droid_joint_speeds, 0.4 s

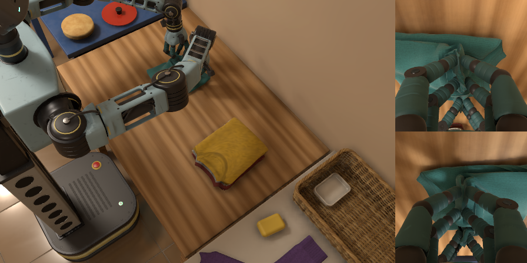R joints 89 8 -111 49 -69 67 37, 590 -43 59, -1 17 -99, -100 0 1, 2, tips 18 -6 131, 19 12 131, -19 7 133, -19 -9 133. L joints 84 13 -100 55 -80 71 40, 586 58 59, 0 -18 -98, 100 1 0, 0, tips 18 6 130, 19 -11 131, -19 -6 132, -19 9 132. Torso joints 667. Base. Camera 37 -725 1128, 33 37 -87, 81 -59 6

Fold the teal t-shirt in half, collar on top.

[-0.03, -0.02, 0.00, -0.04, -0.01, -0.02, -0.02, 1.00, 0.000, 0.000, 0.000, 0.000, 0.000, 0.000, 0.000, 0.000, 0.000, 0.000, 0.000, 0.000, -0.03, -0.01, 0.00, -0.03, 0.00, -0.02, -0.02, 1.00, 0.000, 0.000, 0.000, 0.000, 0.000, 0.000, 0.000, 0.000, 0.000, 0.000, 0.000, 0.000, 0.000, 0.000, 0.000, 0.000]
